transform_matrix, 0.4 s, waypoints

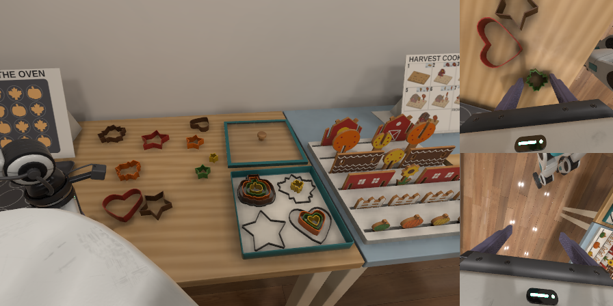R 300 -369 324, 0 0 -100, 56 83 0, 128. L 133 482 21, 0 0 -100, -21 -98 0, 71. Base. Head 40 40. Camera 135 55 528, 58 49 -64, 65 -76 0
right matrix: -0.826 0.563 0.002 0.300 0.563 0.826 -0.001 -0.369 -0.002 0.001 -1.000 0.324; gripper: 0.128
left matrix: 0.978 -0.208 0.003 0.133 -0.208 -0.978 0.000 0.482 0.003 -0.001 -1.000 0.021; gripper: 0.071
base: 0.000 0.000 0.000
head: 0.701 0.699

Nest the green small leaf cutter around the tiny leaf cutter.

left matrix: 0.978 -0.208 0.002 0.133 -0.208 -0.978 0.000 0.482 0.002 -0.001 -1.000 0.024; gripper: 0.048
head: 0.700 0.699
